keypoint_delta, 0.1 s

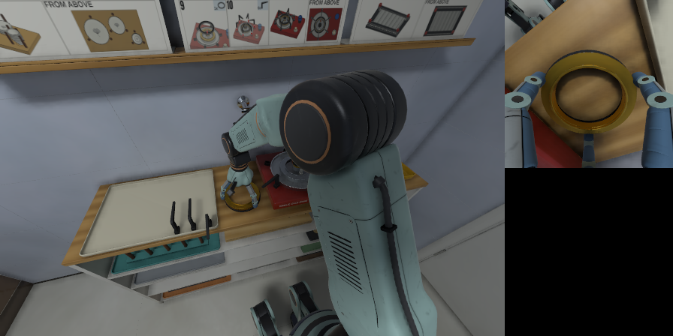R -42 561 421, 2 100 -1, -69 2 73, 134, tips 0 -76 147, 65 38 147, -64 37 147. Base. Head -23 45. Camera 584, 0 71 71, 100 0 0

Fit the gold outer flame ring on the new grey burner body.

R501486500489501511509499489t500518503i475485504m525486503 B500500500 E501500
